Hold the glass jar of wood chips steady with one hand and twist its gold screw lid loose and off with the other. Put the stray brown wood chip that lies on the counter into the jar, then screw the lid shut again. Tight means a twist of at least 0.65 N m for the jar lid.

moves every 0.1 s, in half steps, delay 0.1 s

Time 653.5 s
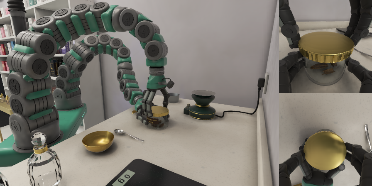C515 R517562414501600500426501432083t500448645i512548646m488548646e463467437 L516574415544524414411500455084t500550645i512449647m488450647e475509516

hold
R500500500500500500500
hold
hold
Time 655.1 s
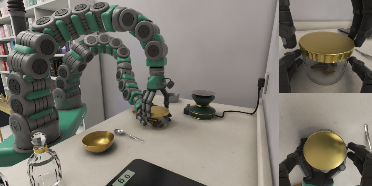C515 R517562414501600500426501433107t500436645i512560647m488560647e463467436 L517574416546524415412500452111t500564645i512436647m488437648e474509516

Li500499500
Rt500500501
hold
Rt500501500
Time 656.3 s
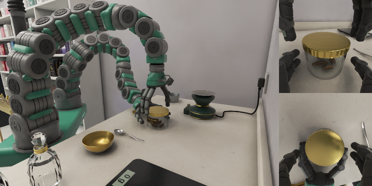C515 R517558414500600500423500436114t500434645i512565647m488565647e462466437 L514572419546525415412500452116t500567645i512434647m488434647e473508519

R488420498 L463454566521500511500
R478420500 L463440562523502512500
R468424497 L469432554522502514500
R456428497 L474426550522502514500
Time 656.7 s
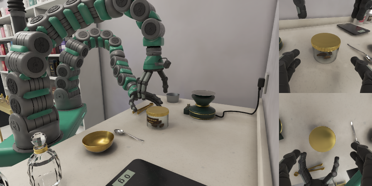C515 R513541414500600500423500436114t500434645i512565647m488565647e457458436 L507562432545539420412501452116t500567645i512434647m488434647e460494530

R456442497 L479430541519502510500
R465458498 L484444530516500508500
R476476499 L490468515510500507500
L496486507
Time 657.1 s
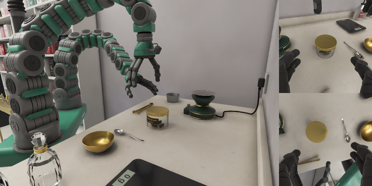C515 R505530413501600500423500436114t500434645i512565647m488565647e447451437 L503549440541552425412500452116t500567645i512434647m488434647e447485541

hold
R500502500500500500500 L502500501502500501500
R500500500
L500500500
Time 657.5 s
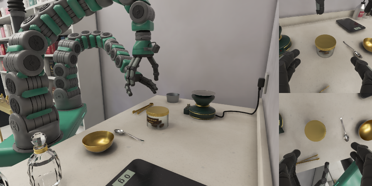C515 R504529413500600500423500436114t500434645i512565647m488565647e446451437 L503548441541553426412500452116t500567645i512434647m488434647e446485542

hold
hold
hold
hold
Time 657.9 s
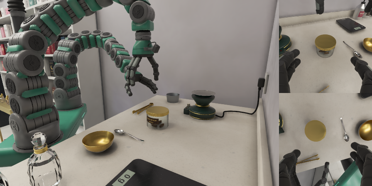C515 R504529413500600500423500436114t500434645i512565647m488565647e446451437 L503548441541553426412500452116t500567645i512434647m488434647e446485542

hold
hold
hold
hold
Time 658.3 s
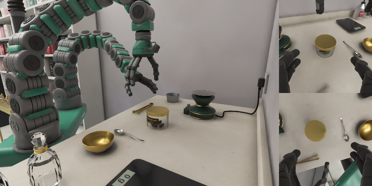C515 R504529413500600500423500436114t500434645i512565647m488565647e446451437 L503548441541553426412500452116t500567645i512434647m488434647e446485542

hold
hold
hold
hold
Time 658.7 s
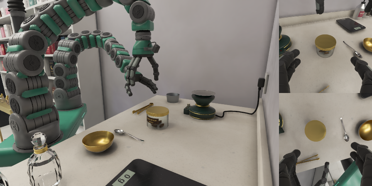C515 R504529413500600500423500436114t500434645i512565647m488565647e446451437 L503548441541553426412500452116t500567645i512434647m488434647e446485542

done
